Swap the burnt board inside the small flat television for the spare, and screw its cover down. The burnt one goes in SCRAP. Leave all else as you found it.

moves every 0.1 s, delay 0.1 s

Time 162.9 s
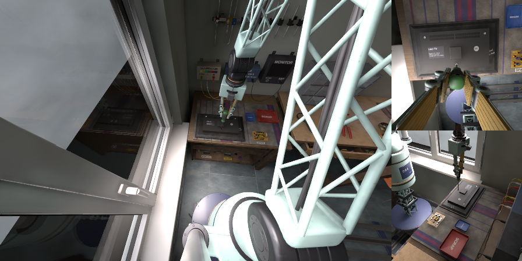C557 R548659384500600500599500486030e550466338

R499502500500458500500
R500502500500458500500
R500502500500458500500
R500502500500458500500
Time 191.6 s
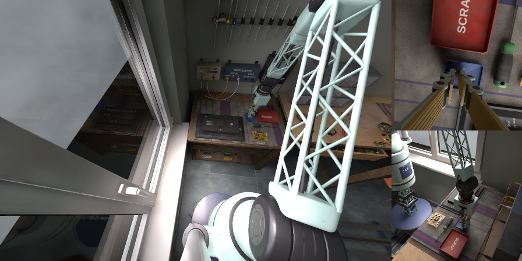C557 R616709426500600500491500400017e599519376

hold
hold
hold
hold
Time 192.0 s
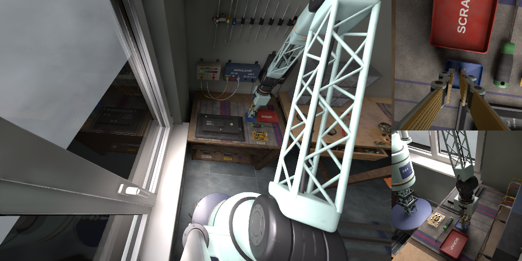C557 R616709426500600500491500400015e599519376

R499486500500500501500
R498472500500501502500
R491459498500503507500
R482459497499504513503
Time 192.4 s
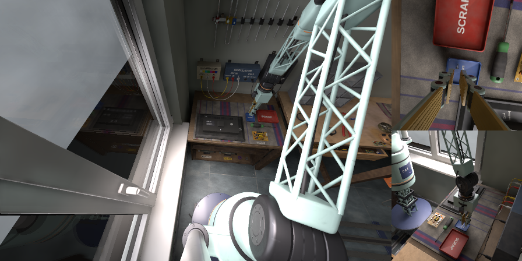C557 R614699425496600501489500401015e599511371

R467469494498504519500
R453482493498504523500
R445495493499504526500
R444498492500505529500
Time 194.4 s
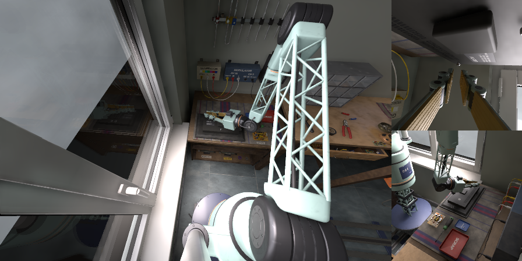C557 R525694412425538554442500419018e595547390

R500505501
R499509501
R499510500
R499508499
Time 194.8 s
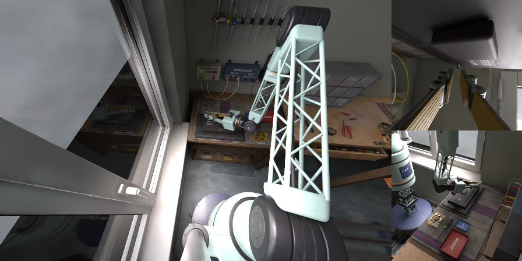C557 R525697413424537554442500418018e595550391

hold
hold
R500500500
R500500500500500500482
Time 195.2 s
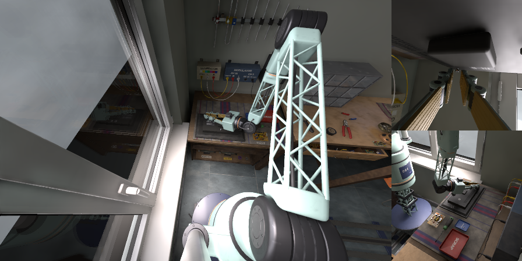C557 R525698413424537554442500418018e595551391

R500500500
hold
hold
hold
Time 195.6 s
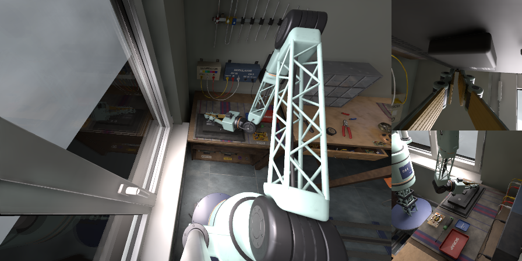C557 R525698413424537554442500418008e595551391

hold
hold
R500498500
R500497500
R500497500
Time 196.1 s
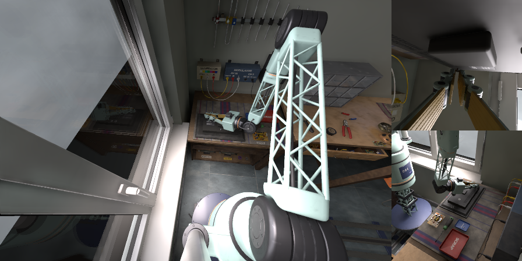C557 R525697413424537554442500418007e595551391

R500498500
hold
hold
hold
R506490500499498500500
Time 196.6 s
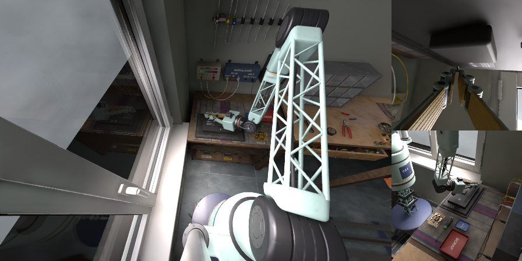C557 R525697413424537554442500418007e595550391

R513480501497496500500
R528478502494492500500
R541484503492488498500
R551492503491485495500
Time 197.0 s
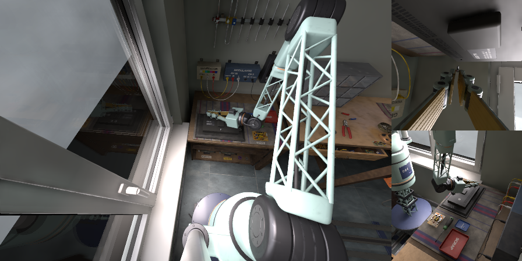C557 R533690413421540546448495415007e606537383

R554498503491485490500
R554503504491486485500
R553503504492486481500
R554503504492487477500
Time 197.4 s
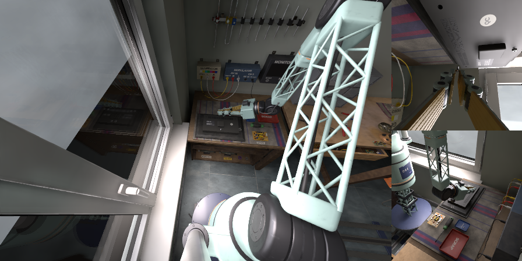C557 R555689414419555523467490406007e614525374

R555503505493489474500
R555502505494490472500
R554502505495491471500
R554502505496492471500
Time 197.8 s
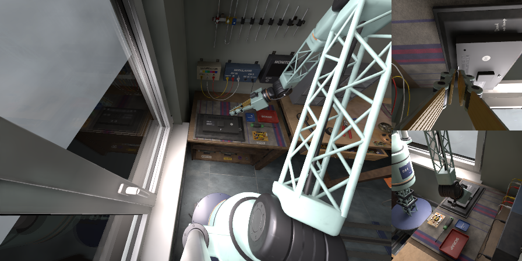C557 R578690415440580505479490403007e610513368

R554502505497494471500
R553505505499495472500
R552508505500495473500
R545517504501495475500
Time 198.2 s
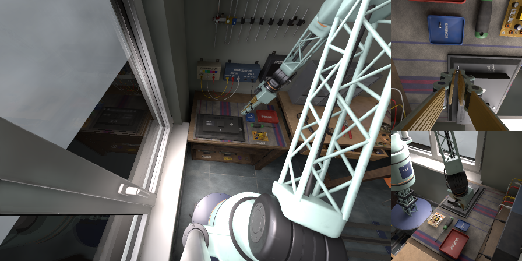C557 R601692417472596499485495401007e604506367

R537525504501495478500
R523528503501496483500
R511524502501497489500
R503513501501498493500
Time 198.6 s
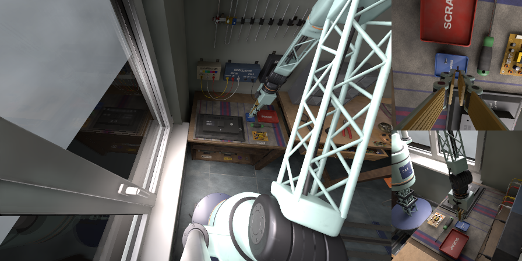C557 R615702418496600499490499401007e601512371

hold
hold
hold
R500507499
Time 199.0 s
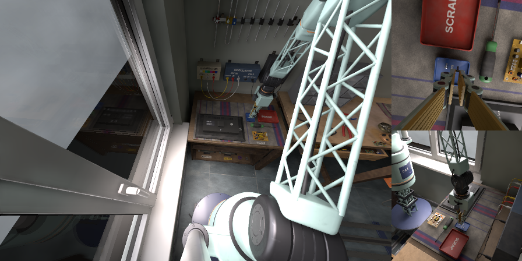C557 R615704418500600500491500400007e599512372

R500512499
R500513500
R500509500
R500505500
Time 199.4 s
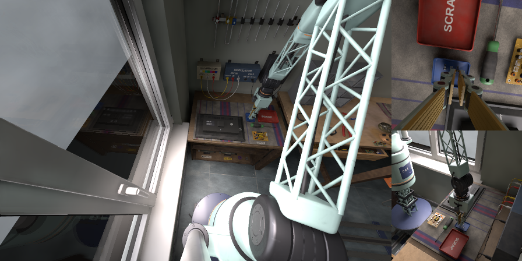C557 R615708418500600500491500400007e600516374

hold
hold
hold
R500500500500500500510
R500500500500500500507
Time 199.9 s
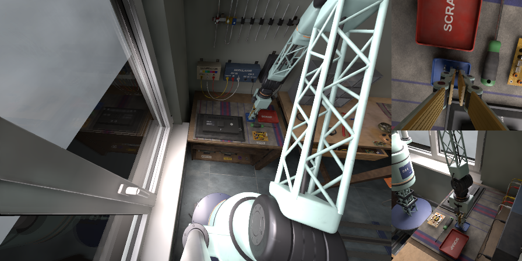C557 R615709418500600500491500400007e600516374

hold
hold
hold
hold
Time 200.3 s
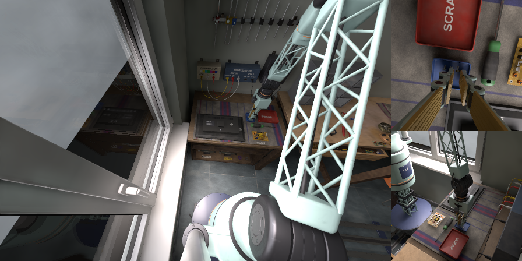C557 R615709418500600500491500400015e600516374

hold
hold
R500498500
R500488500
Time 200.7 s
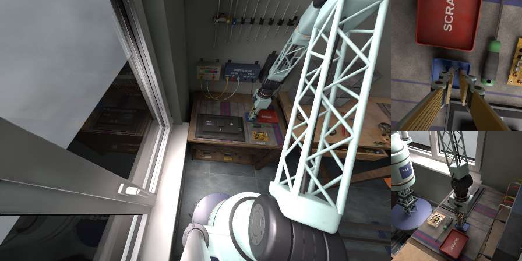C557 R615709418500600500491500400015e600516374

R498475499500500502500
R493464495499501507500
R487460491498501512503
R477469486497501518500
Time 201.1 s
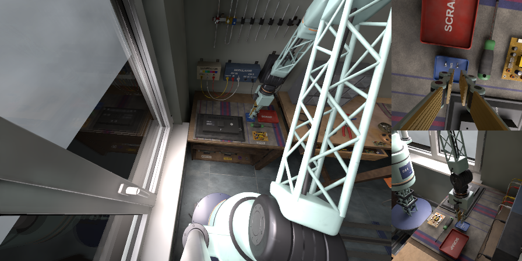C557 R613698417495600500490499400015e601505367

R467480482497500522500
R461491479499501526500
R458496476500502528500
R456499475503504531500
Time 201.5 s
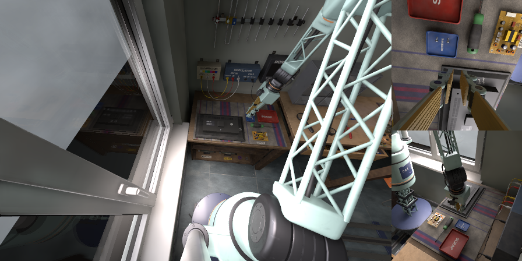C557 R599690409466594497490494401018e609505364

R454501475505507533500
R455501474507510533500
R455501474509513532500
R455501475510516529500
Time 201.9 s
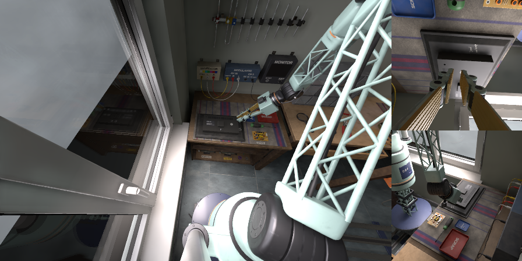C557 R579690398431572509482495402018e625517364

R455501474510519526500
R457504476509520521500
R459507476508521516500
R466509479506518510500
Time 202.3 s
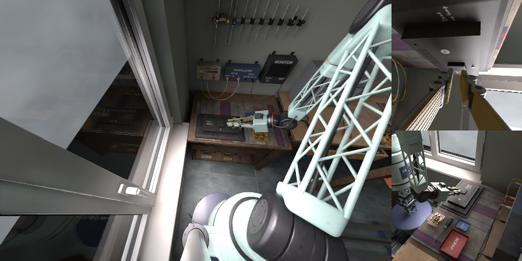C557 R560691387419545539457499410018e637539368

R475511484503513505500
R485508491501507503500
R493504496
hold
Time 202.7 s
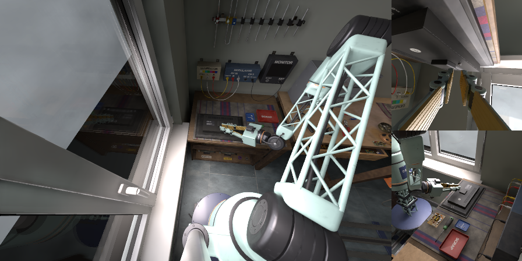C557 R551694381425538554441500419018e638553373

hold
R500501500500499500500
R499504500
R498508500
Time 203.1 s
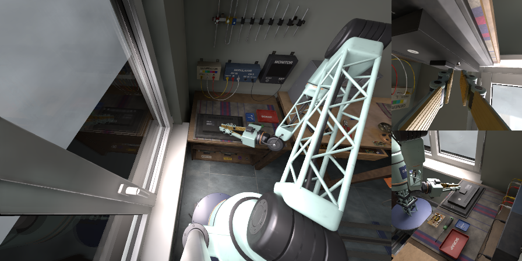C557 R551694381424538554442500419018e638553373

R499510501
R500508500
R500504500
hold
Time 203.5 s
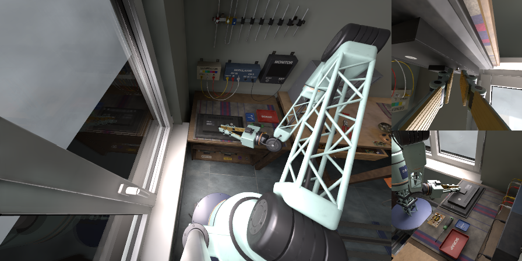C557 R551698382424537553442500418018e638557374

R500500500
R500500500500500500482
hold
hold
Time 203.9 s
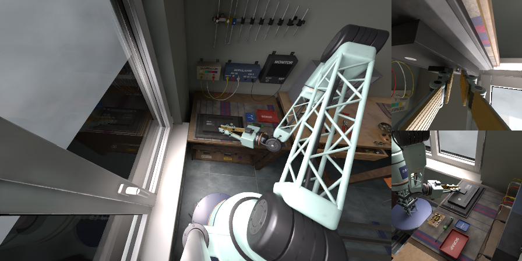C557 R551698382424537554442500418018e638557374

hold
hold
hold
hold
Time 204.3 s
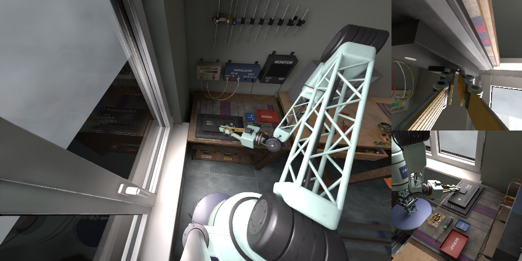C557 R551698382424537554442500418007e638557374

R500498500
R500497500
R500497500
R500498500
hold
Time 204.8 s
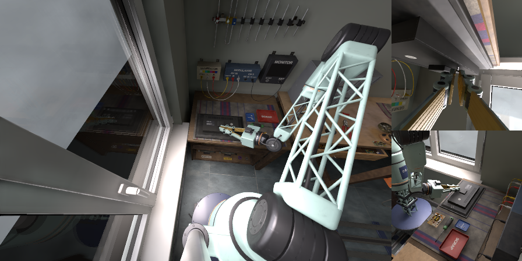C557 R551697382424538554442500418007e638556374

hold
hold
R506489504499497500500
R513479509499493499500
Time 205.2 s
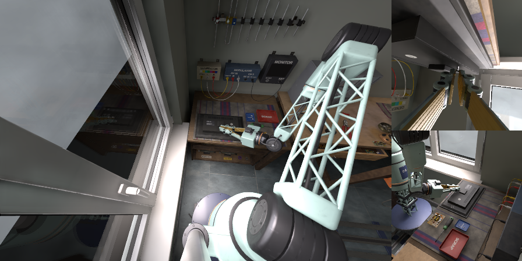C557 R551695382424537553443500418007e638553373

R525479516496486496500
R535487524494481492500
R543495528492478486500
R545499530492479480500
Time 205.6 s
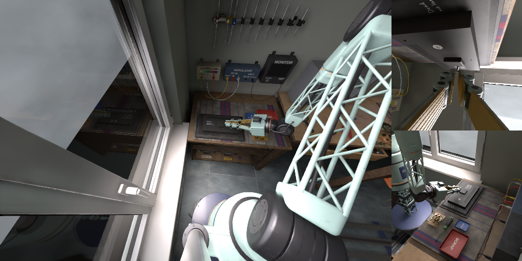C557 R565689391417548529466497406007e635531366

R544502531491482475500
R544503531491486471500
R543503530493489469500
R543502530495491468500
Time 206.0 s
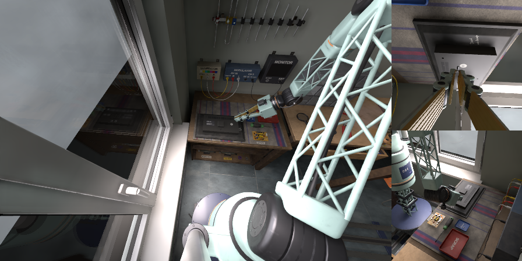C557 R584690403436576503487493401007e620515365

R543503530496494468500
R542504530498497469500
R539507528500498471500
R534514524502499474500
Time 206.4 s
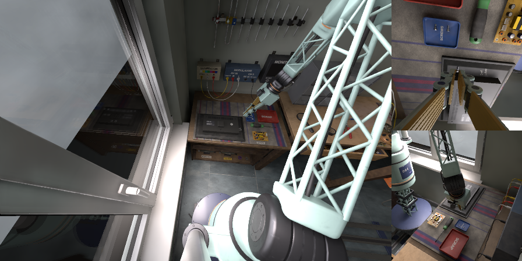C557 R602692415470595496491493401007e606507366

R529522520503499476500
R521526515503499480500
R512526510502500485500
R505519505502500490500
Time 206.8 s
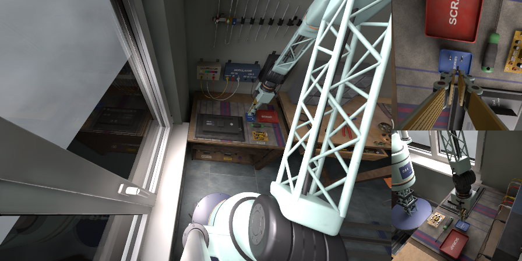C557 R612702422496600499490499400007e599512372

R501509501
R499502499
hold
hold
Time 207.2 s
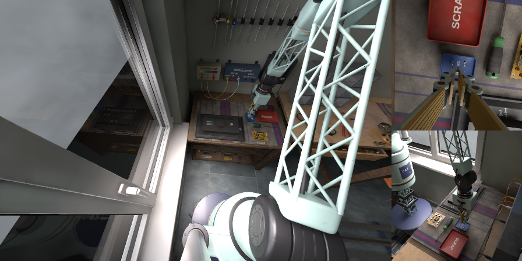C557 R612704422500600500491500400007e597513373

hold
R500506500
R500511500
R500513500
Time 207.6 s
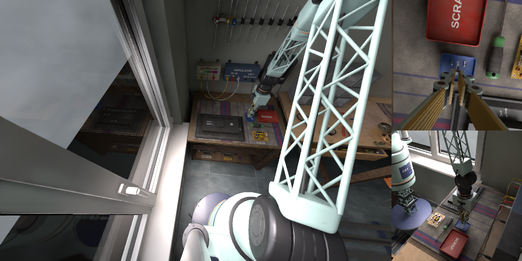C557 R612706422500600500491500400007e597515374

R500509500
R500505500
hold
hold
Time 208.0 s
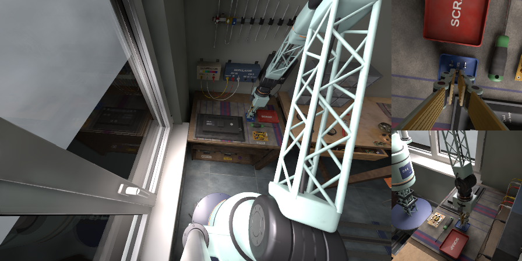C557 R612709422500600500491500400007e598517376

hold
R500501500500499500510
R500500500500499500507
R500500500500500500500
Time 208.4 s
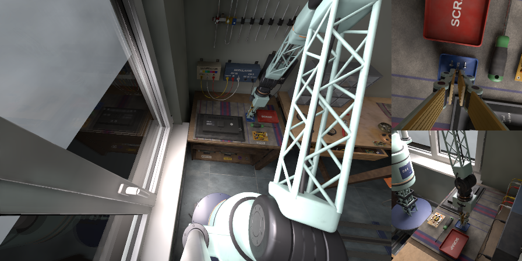C557 R612709422500600500492500400014e598517376

hold
hold
hold
hold
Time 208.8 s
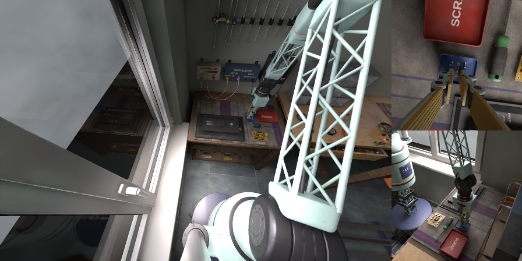C557 R612709422500600500491500400015e598517376

hold
hold
R500487500
R499473500501498500500
R495461498505492498500
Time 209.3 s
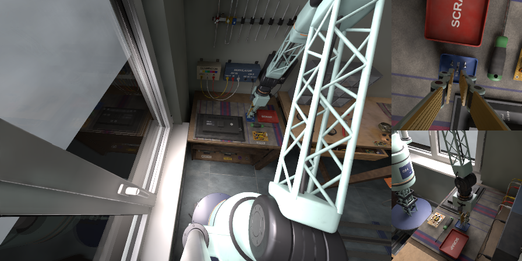C557 R612703422500600501492501400015e597512373

R488458495509485496540
R476463491511477495540
R466471487511473494540
R464484486509475494540
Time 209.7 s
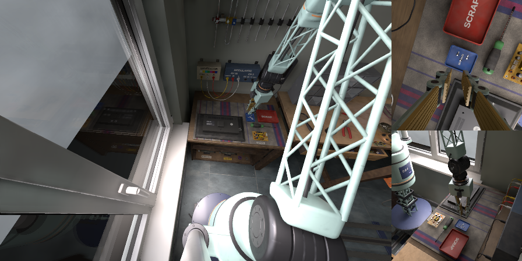C557 R603688419505598517523516404040e588495363

R465491486507479494500
R464495486505478493500
R456496485505475492500
R452495483506472491500
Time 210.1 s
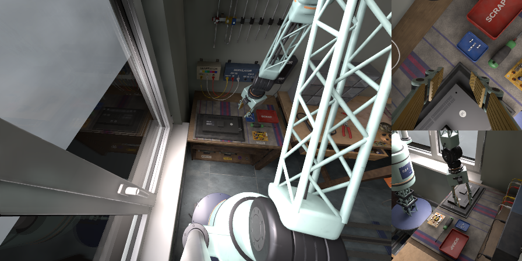C557 R587685412507595530557521420066e576489361

R452495482507470490500
R451495481507470489500
R451496481507470488500
R453499482507470487500
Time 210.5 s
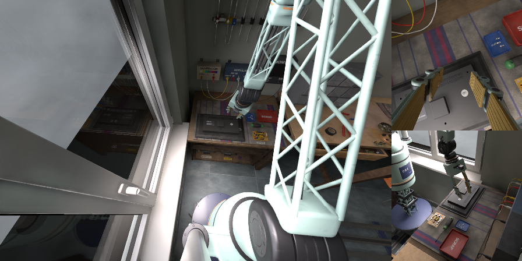C557 R569683405508590542585516450066e564488362

R456502483506471487500
R465505487505477490500
R475507491503484493500
R487505496501492497500
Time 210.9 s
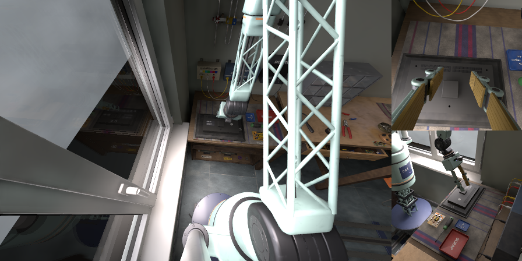C557 R551684398506585553599500489066e544495367

R496503498500497500500
hold
hold
R499510500
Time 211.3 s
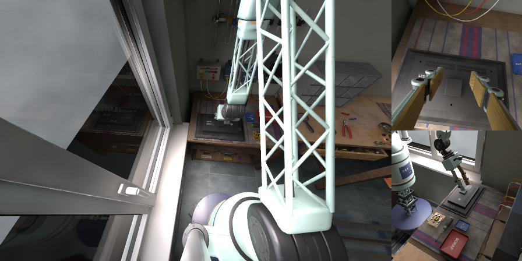C557 R550684398505585553600500491066e544496368

R499519500
R499523501
R500520500
R500517499
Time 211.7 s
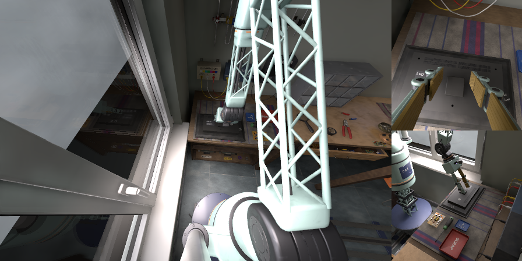C557 R549692398505585553600500491066e544503373

R500515500
R500508500
R500503500
hold
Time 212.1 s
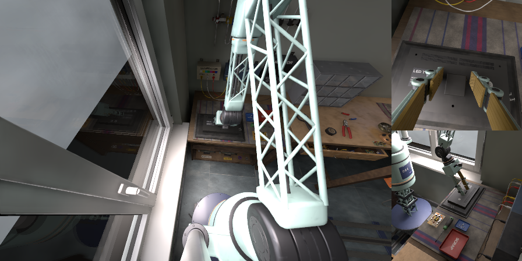C557 R549697398505585553600500491066e543510377

R500499500500500500460
R500500501500500500460
R500500500500500500460
R500500500500500500460
